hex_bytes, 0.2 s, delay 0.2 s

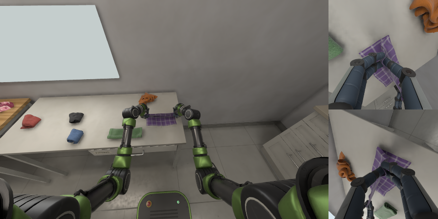R 88 712 580, -24 88 41, 45 47 -76, 0, tips 0 -4 146, 12 4 147, -12 5 148. L -138 711 567, 16 93 34, 41 -38 83, 0, tips 0 4 146, 12 -5 146, -12 -4 148. Base. Head -3 49. Camera 1600, 0 75 66, 100 0 0

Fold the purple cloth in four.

7D08A48588D77FE7FEFFF8008008008008008008008008007CF7678637587FF800FFF800800800800800800800800800800800800800800
